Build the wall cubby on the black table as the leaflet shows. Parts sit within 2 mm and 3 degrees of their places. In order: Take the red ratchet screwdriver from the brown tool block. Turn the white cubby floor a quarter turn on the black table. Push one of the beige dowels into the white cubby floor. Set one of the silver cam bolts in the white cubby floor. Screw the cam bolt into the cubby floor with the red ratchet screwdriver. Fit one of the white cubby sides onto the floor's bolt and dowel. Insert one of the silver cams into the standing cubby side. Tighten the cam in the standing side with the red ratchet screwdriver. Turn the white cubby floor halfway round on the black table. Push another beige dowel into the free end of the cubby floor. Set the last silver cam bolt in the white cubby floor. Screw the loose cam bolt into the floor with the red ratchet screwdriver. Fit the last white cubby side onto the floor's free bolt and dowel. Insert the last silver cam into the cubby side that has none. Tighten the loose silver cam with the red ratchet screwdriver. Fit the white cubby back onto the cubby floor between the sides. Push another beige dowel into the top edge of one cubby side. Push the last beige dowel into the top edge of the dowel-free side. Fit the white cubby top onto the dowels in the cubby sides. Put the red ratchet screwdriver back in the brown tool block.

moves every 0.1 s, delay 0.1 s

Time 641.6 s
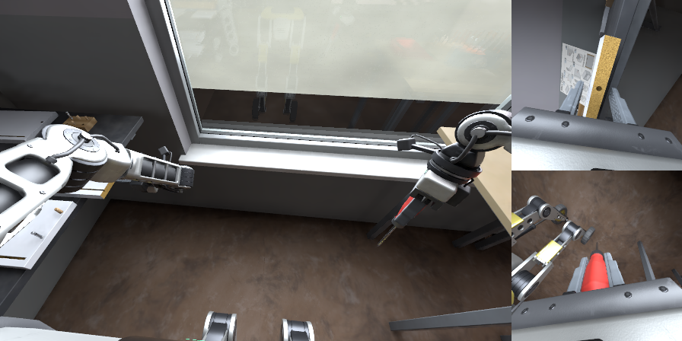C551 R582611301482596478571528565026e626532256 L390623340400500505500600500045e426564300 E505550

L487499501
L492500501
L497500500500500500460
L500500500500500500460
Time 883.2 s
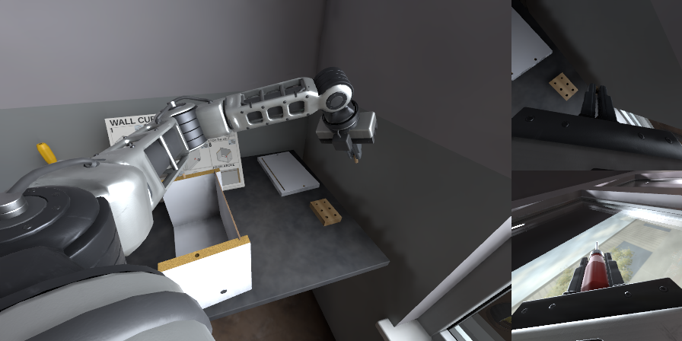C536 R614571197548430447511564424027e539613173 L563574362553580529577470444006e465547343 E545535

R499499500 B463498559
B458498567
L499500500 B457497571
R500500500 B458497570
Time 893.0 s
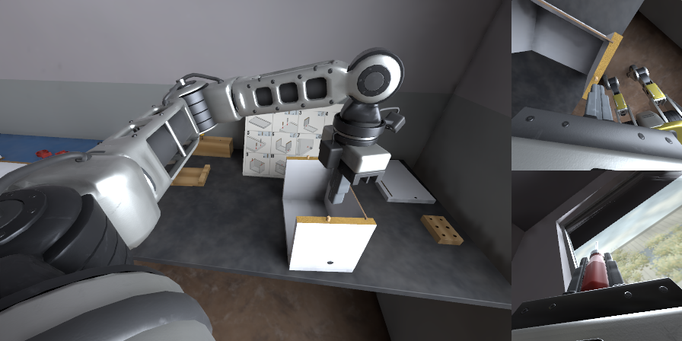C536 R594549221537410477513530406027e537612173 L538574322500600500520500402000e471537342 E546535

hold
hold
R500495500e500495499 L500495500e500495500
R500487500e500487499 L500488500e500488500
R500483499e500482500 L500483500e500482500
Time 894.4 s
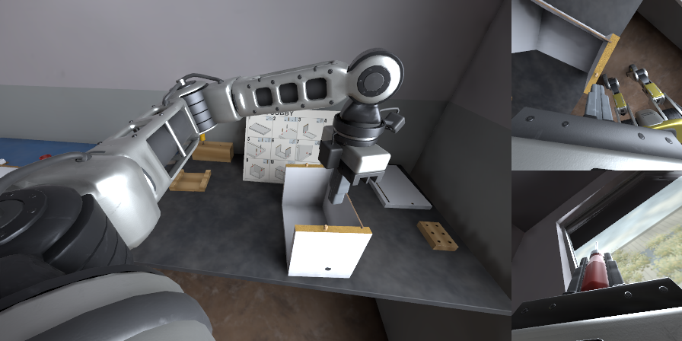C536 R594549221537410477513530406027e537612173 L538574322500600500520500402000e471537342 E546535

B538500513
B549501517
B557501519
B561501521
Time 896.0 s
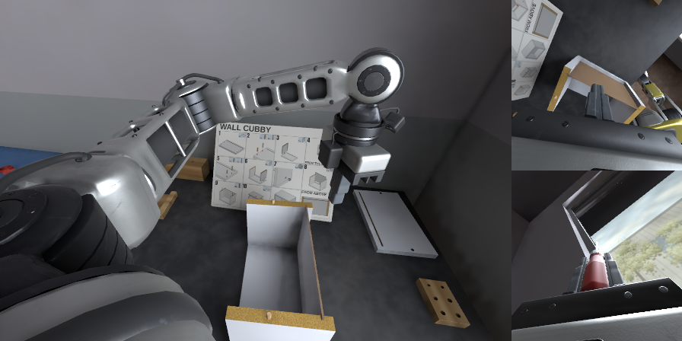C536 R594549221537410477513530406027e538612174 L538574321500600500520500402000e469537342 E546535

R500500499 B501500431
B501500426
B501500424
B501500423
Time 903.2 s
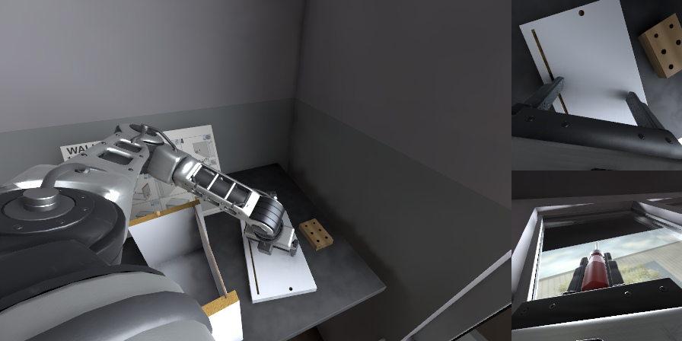C536 R594549221537410476513530406027e537612174 L512635337512594532594500465109e441556338 E546535

L504517459496502502500
L504517459
L504517458496503502500
L504517459
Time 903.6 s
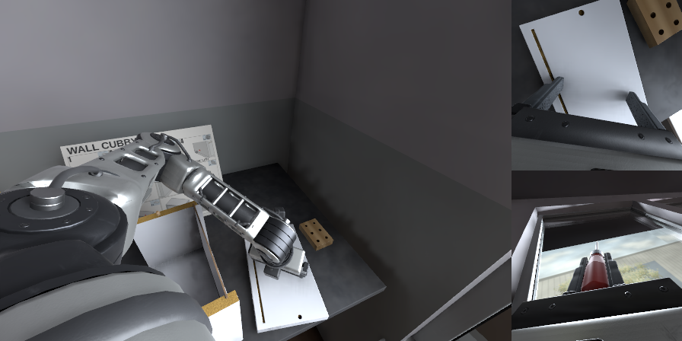C536 R594549221537410476514530406027e537612173 L516635322512594532593500464109e448561338 E546535

L504517460496505502500
L506517460496508502500
L507517463496512502500e524515496
L507517468497514502500e521512496
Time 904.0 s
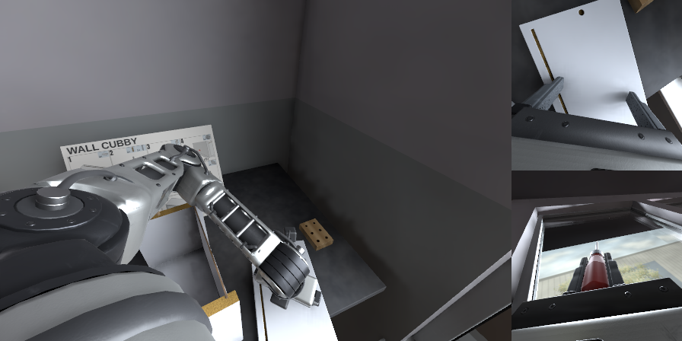C536 R594549221537410476514530406027e537612173 L520635308514594531590500457109e458567338 E546535

L503517479497510502500
L499517489
hold
hold
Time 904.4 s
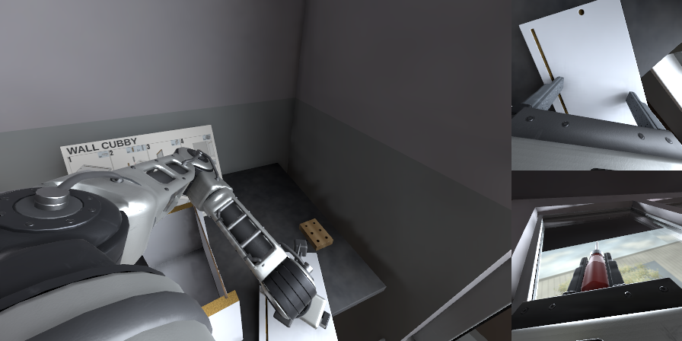C536 R594549221537410476514530406027e537612173 L522635302517594529585500448109e464569337 E546535

L501517496497508502500
L507517494498515502500
L510517495498519501500
L511517497498520502500
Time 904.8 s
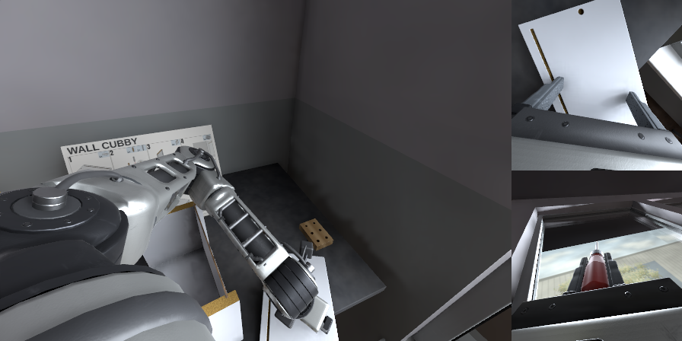C536 R594549221537410476514530406027e537612174 L525635300521594526578500437109e465568338 E546535

L511517497498520502500
L511517498499520501500
L509517499499521501500
L508517501499521501500
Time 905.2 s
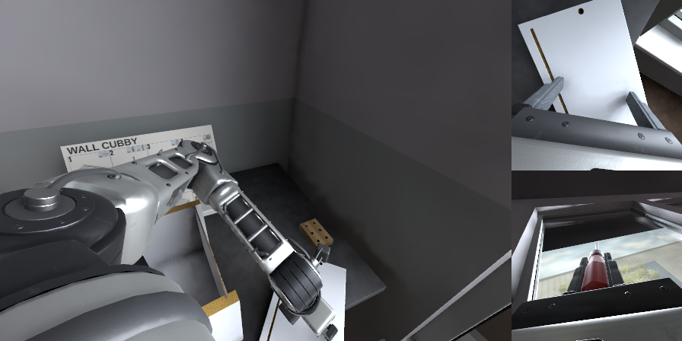C536 R594549221537410476514530406027e537612174 L530635299526595519559500419109e467566339 E546535

L505517501499521501500
L503517501499521501500
L499517500499521501500
L498517499499521501500
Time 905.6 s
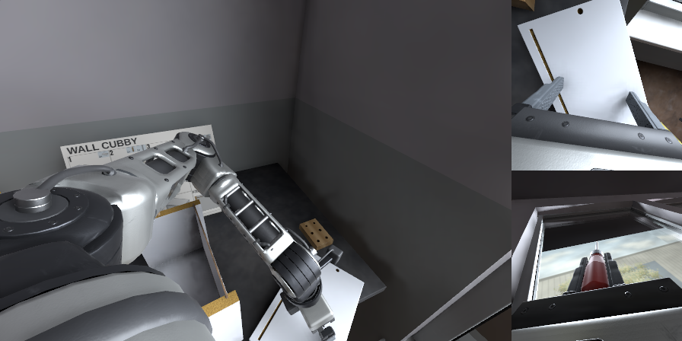C536 R594549221537410476514530406027e537612173 L533635299530595511535500406109e466562340 E546535

L496517499499521502500
L495517499499521503500
L494517499500522502500
L493517498500521502500
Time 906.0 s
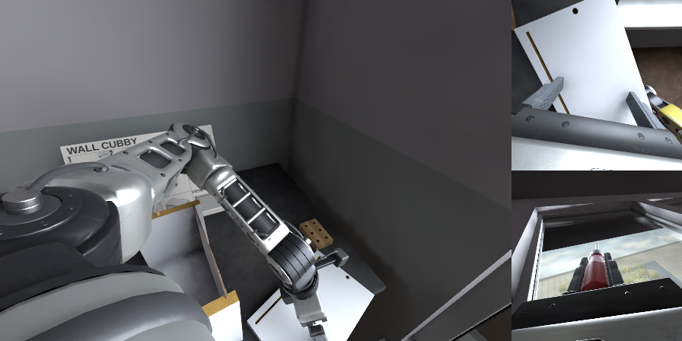C536 R594549221537410476514530406027e537612173 L533635300532595503509500400109e463557341 E546535

L491517498500520503500
L490517499500518503500
L491517500500513503500
hold
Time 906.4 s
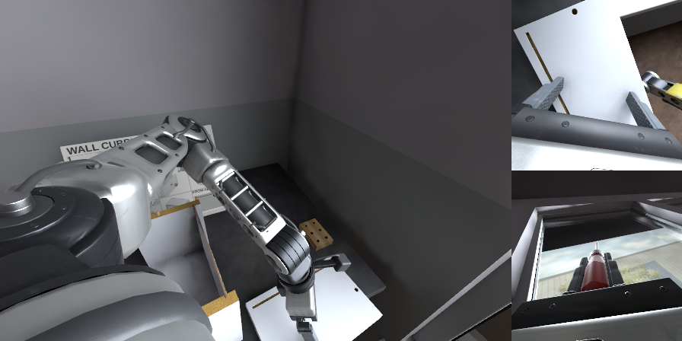C536 R594549221537410476514530406027e537612174 L532635299533594495485500401109e462554342 E546535

hold
L493509500
L494499500
L496482500
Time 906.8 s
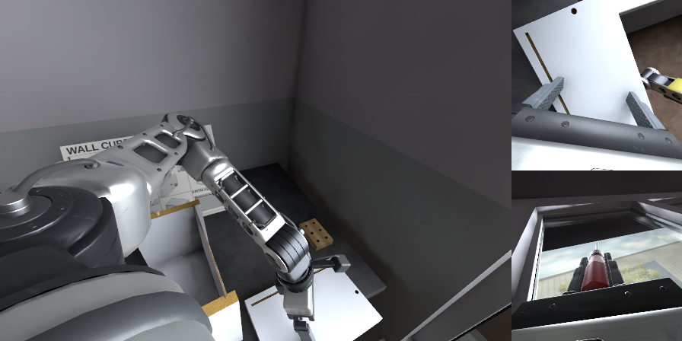C536 R594549221537410477513530406027e537612173 L530635299532595494482500402109e461553342 E546535

L503463500501501501500
L517454497502499503500e522470502
L531453495503497507500e544469500
L539452496504496509500e552467495
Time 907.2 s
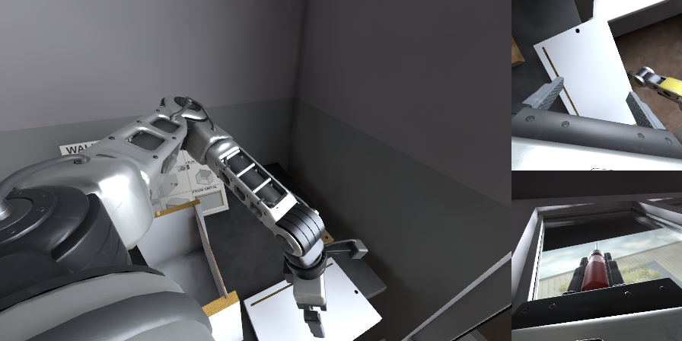C536 R594548221537410477514530406027e537612173 L533622298529596495482501402109e464544343 E546535

L537450497504496509500
L529452498503496507500
L520453500502498505500
L511452503500501500500
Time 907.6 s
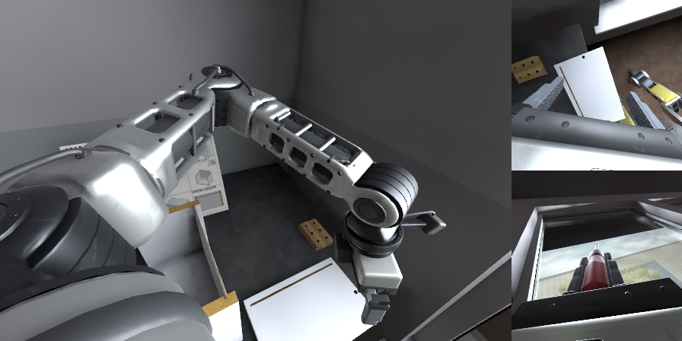C536 R594549221537410477513530406027e537612173 L548599297516599502488504401109e483531340 E546535

L505450504497503494500
L501455502495506490500
L499465500494508489500
L499481499496505493500
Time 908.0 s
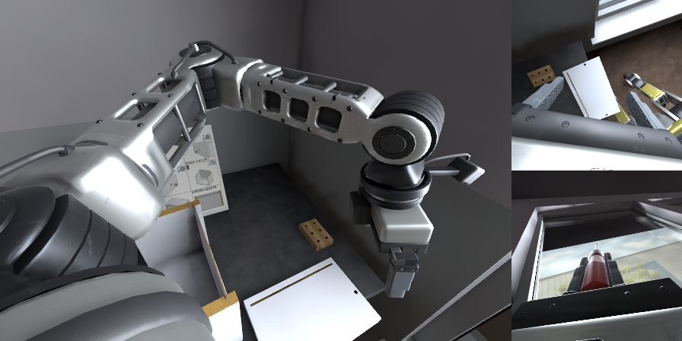C536 R594549221537410477514530406027e537612173 L551579298525597497482501402109e478524340 E546535

hold
hold
hold
hold
hold
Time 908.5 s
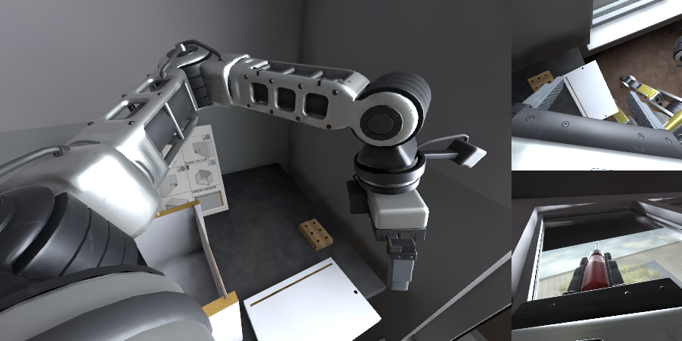C536 R594549221537410477514530406027e537612173 L550576298529595494479500402109e474524340 E546535

hold
L500501500
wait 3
B499500502
B497500507
B494500514
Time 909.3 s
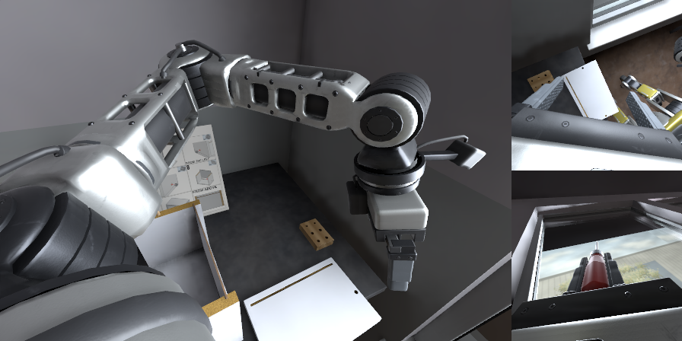C536 R594549221537410477513530406027e537612173 L550576298529595494480500402109e474524340 E546535

B491500521
B488500529
L499500501e499497499 B485499536
R500500501 B482499543
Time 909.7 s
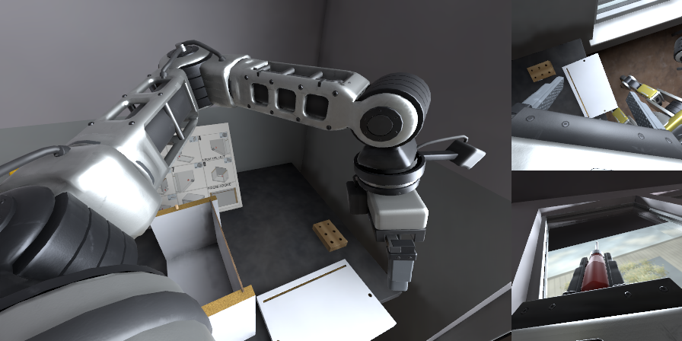C536 R594549221537410477513530406027e537612173 L550576298529595494479500402109e476524341 E546535

B479499549
B476499555
B474499560
B472498566
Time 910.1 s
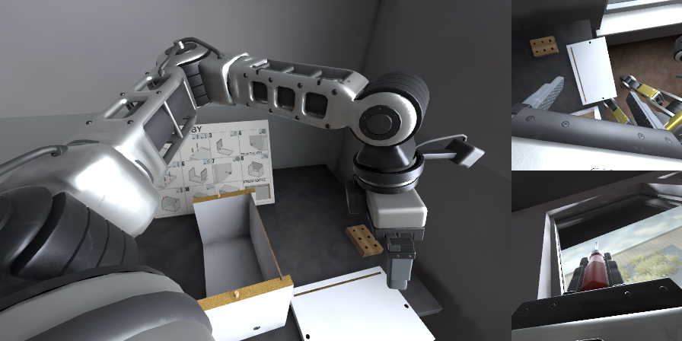C536 R594549221537410477513530406027e537612173 L550576298529595494480500402109e477523341 E546535

B470498571
B468498575
R499499500 L499500500 B467498577
B466497580
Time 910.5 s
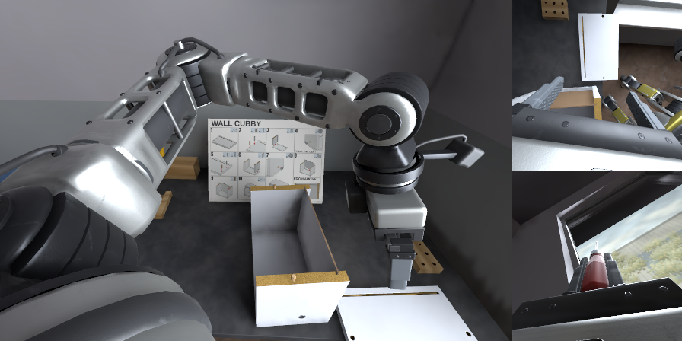C536 R594549221537410477513530406027e537613173 L550576298529595493480500402109e478523342 E546535

B465497583
B464497585
B463497586
B463497586
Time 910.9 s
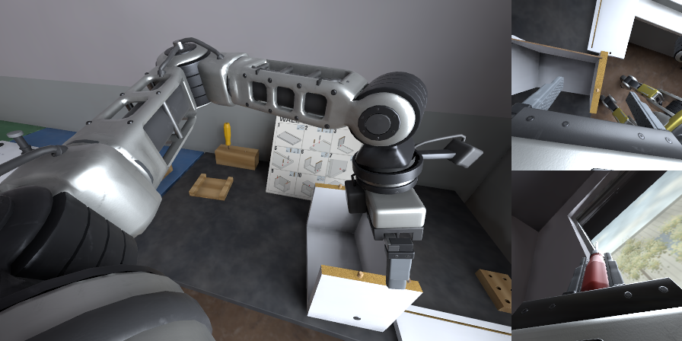C536 R594549221537410476513530406027e537613173 L550576298529595493479500402109e478523342 E546535

B464497585
B465498584
B465498582
R500500500 B466498580
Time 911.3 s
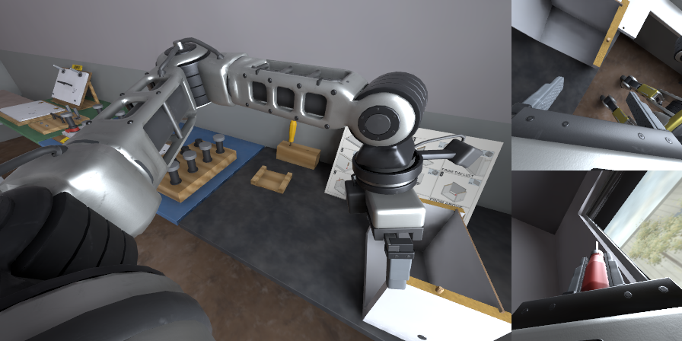C536 R594549221537410476513530406027e537613174 L550576298529595493479500402109e473523340 E546535

B467497577
B469497574
B470498569
B472499564
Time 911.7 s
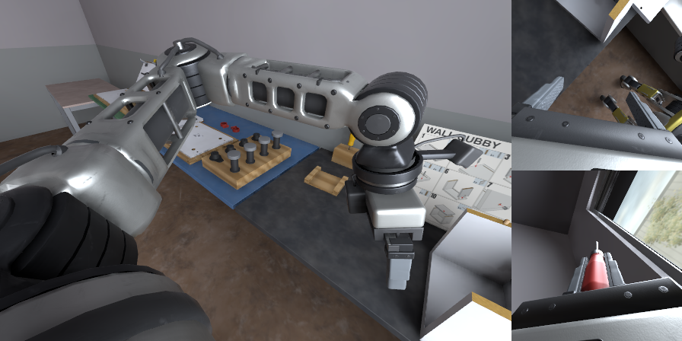C536 R594549221537410476513530406027e537613174 L550576298529595494479500402109e477523342 E546535

B475499559
B478499554
R501500499 B480499548
L501500500 B482499541
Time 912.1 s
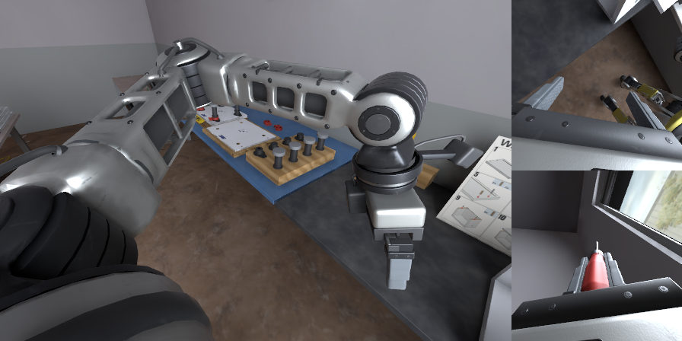C536 R594549221537410477513530406027e537613174 L550576298529595494479500402109e476523341 E546535

B485499534
L501500499 B489500527
B492500520
B495500512
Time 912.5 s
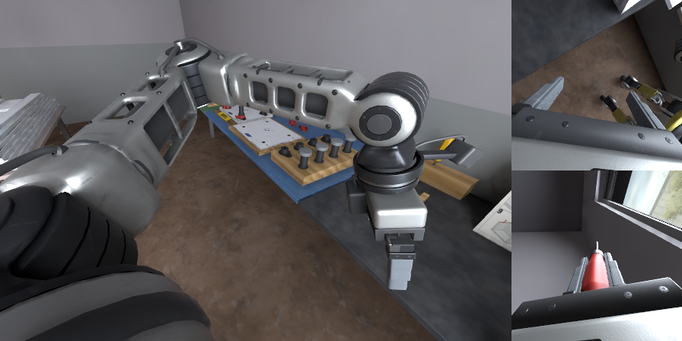C536 R594549221537410477513530406027e537613173 L550576298529595494480500402109e474523341 E546535

R500500499
B500500497
R501500500 B500500491
B499500485
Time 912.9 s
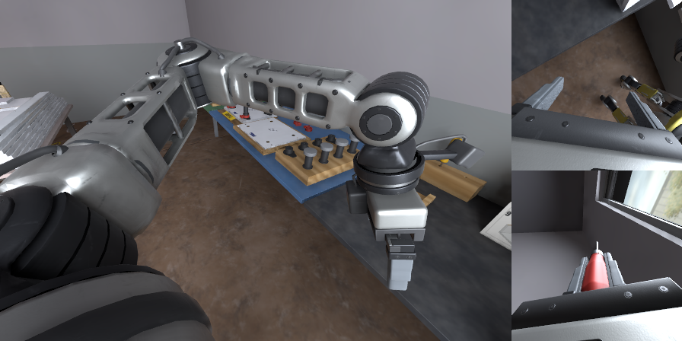C536 R594549221537410477513530406027e537612173 L550576298529595494479500402109e473523340 E546535

B499500479
L501500499 B500500473
R500500500 B500500467
B499500462
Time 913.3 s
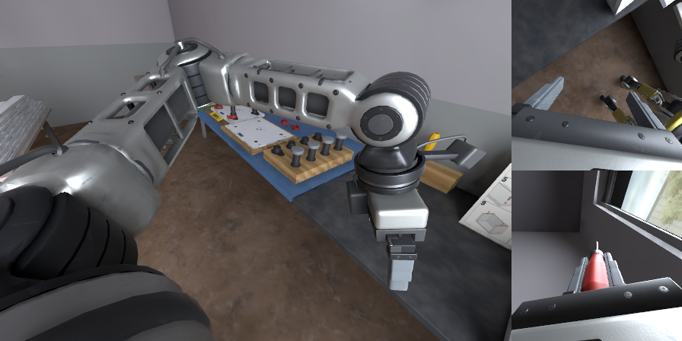C536 R594549221537410477513530406027e537612173 L550576298529595494479500402109e474523340 E546535

B499500456
B499500450
R500500499 B499500445
B499500441
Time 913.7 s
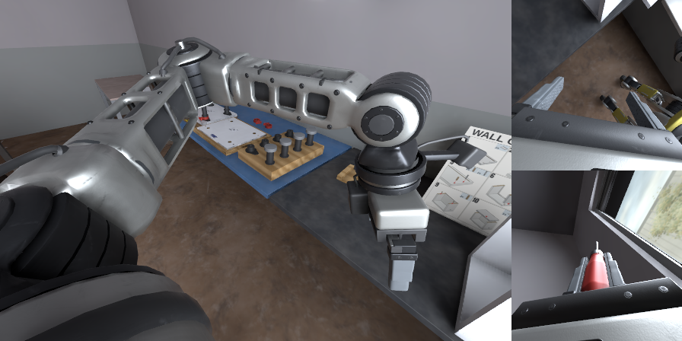C536 R594549221537410477514530406027e538612174 L550576298529595494479500402109e471523340 E546535

B499500436
B499500432
L501500500500501500500 B499500428
B499501425
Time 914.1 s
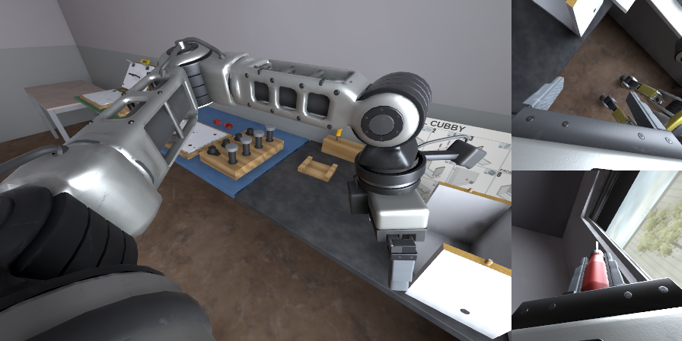C536 R594549220537410477514530406027e538612174 L550576298529596494479500402109e470523340 E546535

B499501422
B499500419
B499500417
R501500499 L500500499 B499500415
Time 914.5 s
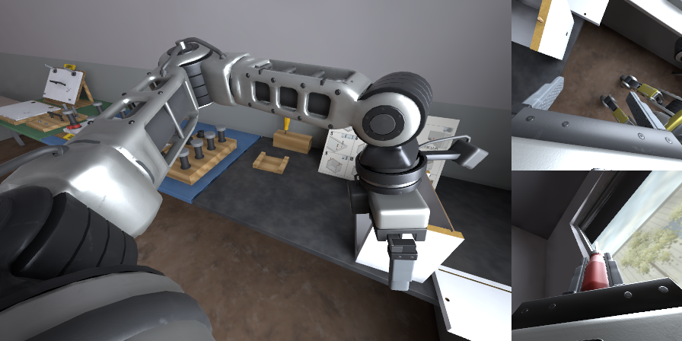C536 R594549220537410477514530406027e537612172 L551576298529596493479500402109e474523340 E546535

B499500414
B499500413
B498500413
B498500413
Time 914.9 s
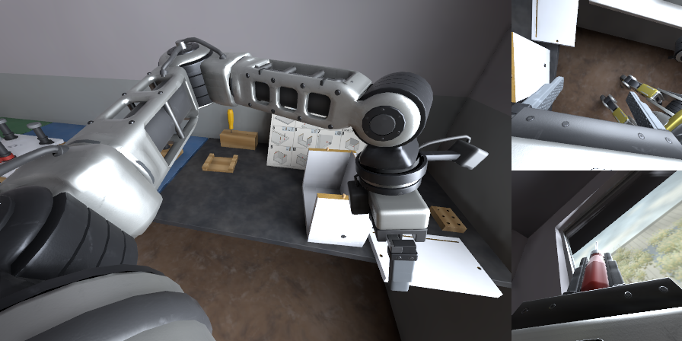C536 R594549220537410477514530406027e538612174 L551576297529596493479500402109e470523339 E546535

B499500414
B499500414
B499500416
B499500417
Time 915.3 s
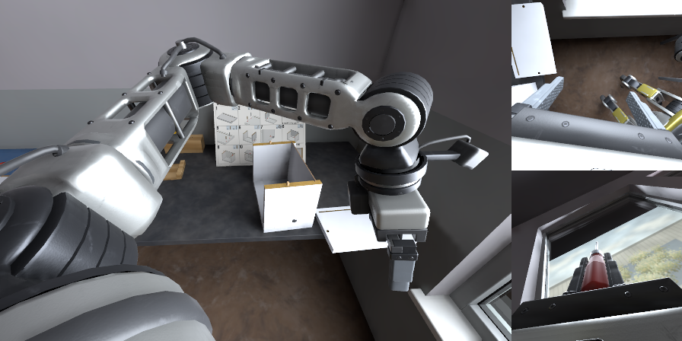C536 R594549220537410477514530406027e537612172 L551576297529596493479500402109e474523340 E546535

B499500420
B499500423
B499500426
B499500429
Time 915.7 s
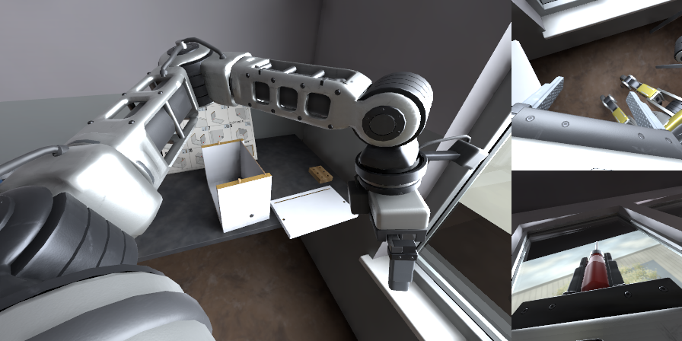C536 R594549220537410477514530406027e538612174 L551576298529596493479500402109e471523340 E546535

B499500433
B499500437
B499500441
R500500501 B499500446
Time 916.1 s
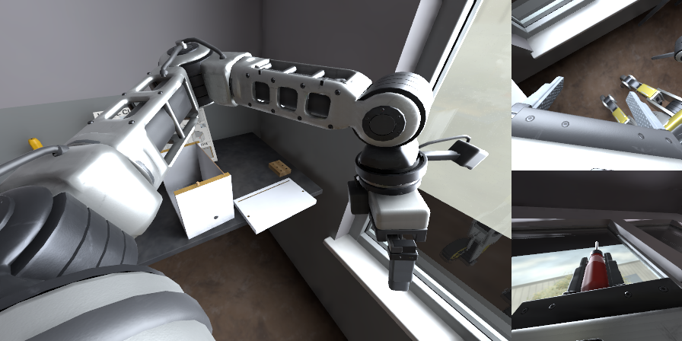C536 R594549220537410477514530406027e537612172 L551576298529596493479500402109e474523340 E546535

B499500452
B499500458
L499500501 B499500463
B500500468
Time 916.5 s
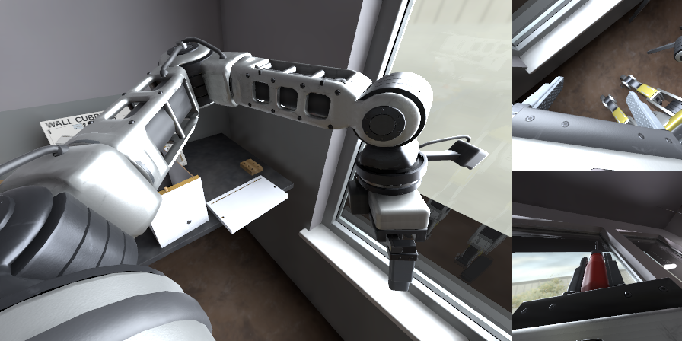C536 R594549221537410477514530406027e538612173 L551576298529596493479500402109e472523340 E546535

B500500474
B500500481
B500500487
R499499501 L499500500500499500500 B500500493
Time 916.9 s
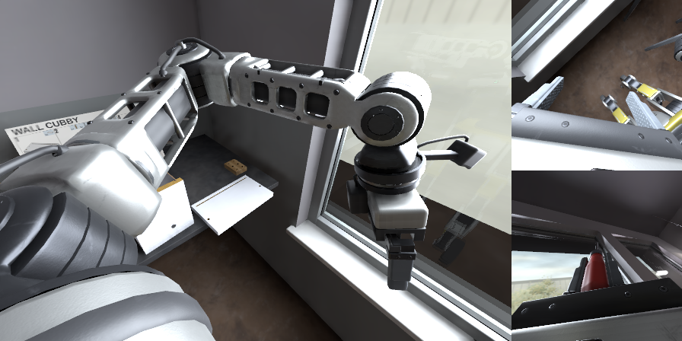C536 R594549221537410477514530406027e537612173 L550576298529596493479500402109e473523340 E546535

hold
hold
hold
hold
L492508513504495503500
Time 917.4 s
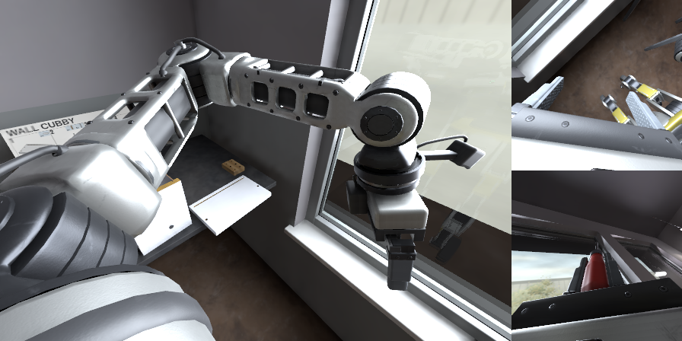C536 R594549221537410477514530406027e537612173 L550576298529596494480500402109e473523340 E546535

L482517527509490506460
L473525540513485508460
L468530548515481510460
L465532551517479511468e489504502
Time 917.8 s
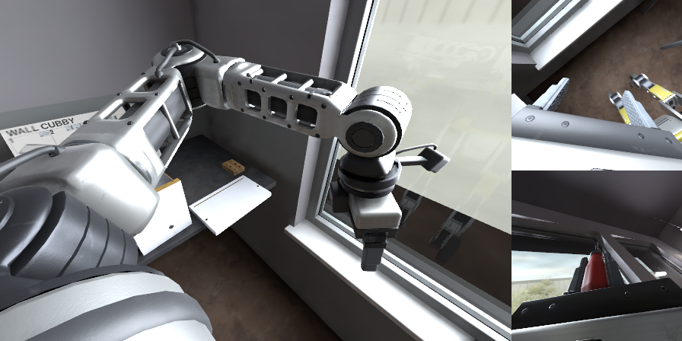C536 R594549221537410477513530406027e537612173 L543582308522597508492510401077e470524341 E546535

L464532552517479511500e492504501
L463531552518479511500
L463531551518479511500
L463530551518480511500
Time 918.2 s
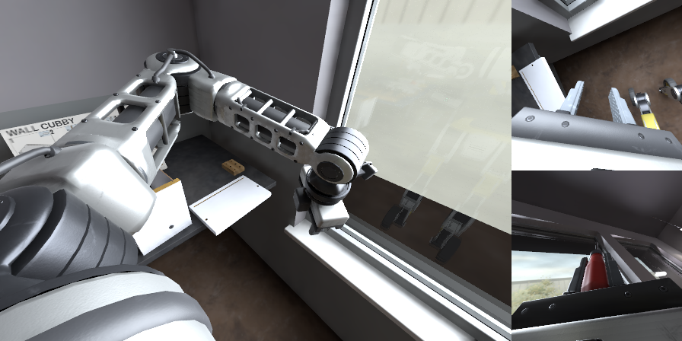C536 R594549221537410477514530406027e537612173 L528596329499594534518534408045e466527342 E546535

L463530551517480511500
L463530550517479511500
L463530549517479511500e510515501
L463529548518479511500
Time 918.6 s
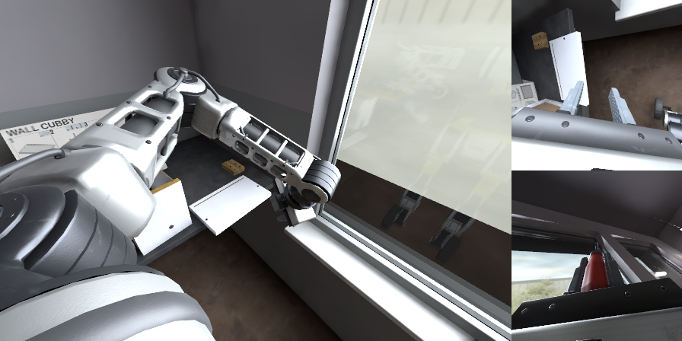C536 R594549221537410477514530406027e537612173 L512609351471581552536559428045e466533342 E546535

L465527546517480511500
L471523538514484509500
L479516527510489507500
L489508514506494503500
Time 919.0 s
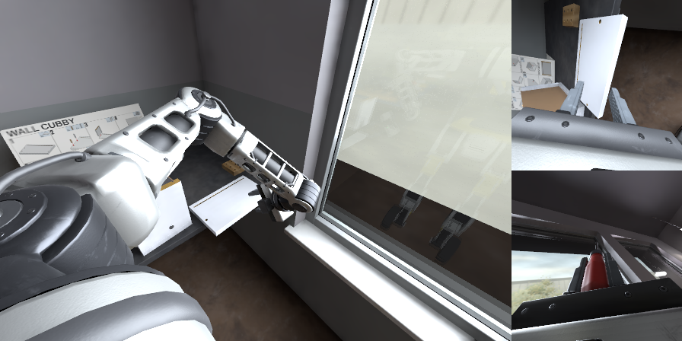C536 R594549221537410477513530406027e537612173 L497621369445561557541579455045e471542342 E546535

L497503505502498501500
hold
hold
hold
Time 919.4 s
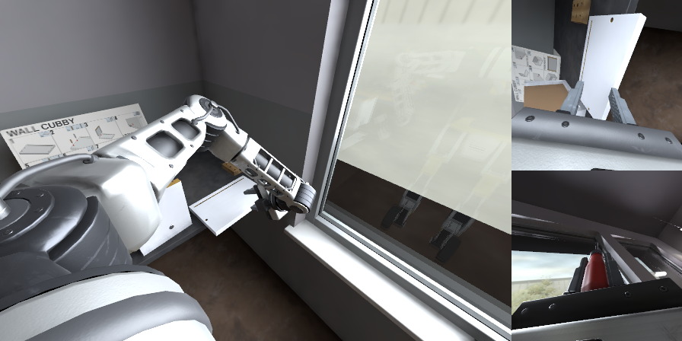C536 R594549221537410477513530406027e537612173 L494623373440556556541583461045e473544342 E546535

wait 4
L500510498507500508500
L500520497515500516500
L501528496521501521500
L500529496523501522500
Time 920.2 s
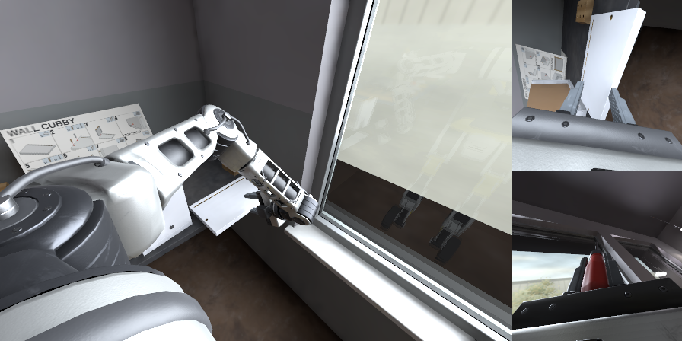C536 R594549221537410477513530406027e537612173 L494627372434543561531590470045e481551340 E546535

L497526498520501520500
L493519504515501516500e516549470
L486511512509501509500e495531486
L480504519e481514502
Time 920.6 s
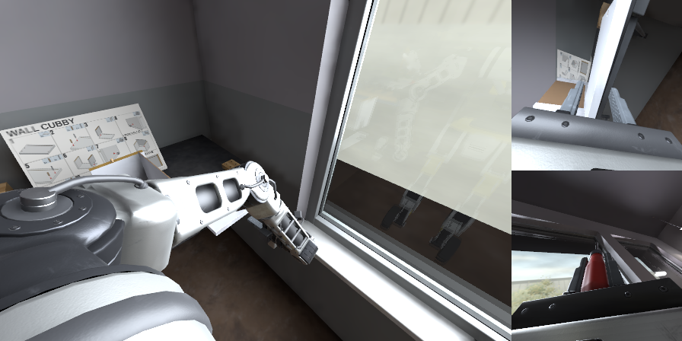C536 R594549221537410477513530406027e537613173 L493636372428507569505600495045e494574327 E546535

L479500520e478503508
L483500516e484500507
L488500512
L491500510
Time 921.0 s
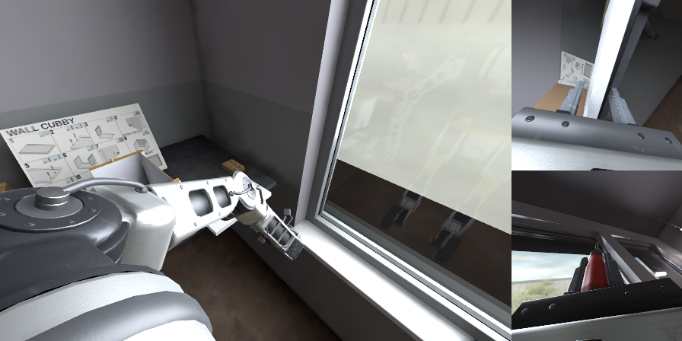C536 R594549221537410477513530406027e537612173 L486638378428500569500600500045e487578328 E546535

L494500507
L497500503500500500460
L500500500500500500460
L500500499500500500469
